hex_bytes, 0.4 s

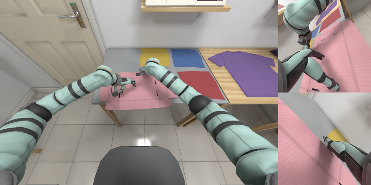R 51 513 472, 0 100 0, -5 0 100, 0, tips 54 80 67, 20 68 88, 4 71 94. L -68 474 328, 0 100 2, -79 2 -61, 81, tips 13 11 103, 18 -89 104, 3 -90 105. Base. Head 0 45. Camera 1280, 0 84 54, 100 0 0

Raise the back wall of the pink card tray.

800800800800800800FFF8008008008008008008008008006B97298737DA826A47000800800800800800800800800800800800800800800
